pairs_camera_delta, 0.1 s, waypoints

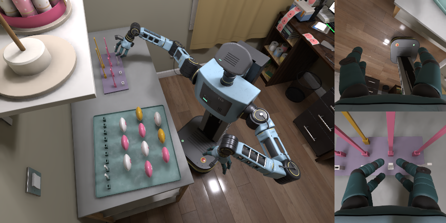R -342 -410 1443, -61 55 57, -28 -82 49, 23, tips 19 -20 131, 19 20 131, -19 20 131, -19 -20 131. L 252 252 1046, -3 51 86, -70 -62 35, 112, tips 19 66 131, 19 -66 131, -19 -66 131, -19 66 131. Base. Camera 1157, 3 -52 -86

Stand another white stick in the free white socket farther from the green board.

R: position x=+0 y=-2 z=-4 rotation rx=+0.2 ry=+0.5 rz=-0.6 grip=-1 thumb thumb_x=+0 thumb_y=+1 thumb_z=+0 index index_x=+0 index_y=+0 index_z=+0 middle middle_x=+0 middle_y=+0 middle_z=+0 ring ring_x=+0 ring_y=+0 ring_z=+0 | L: position x=+0 y=+1 z=+0 rotation rx=+0.0 ry=-0.1 rz=+0.0 | base forward=+0 left=+0 turn_left=+0.0
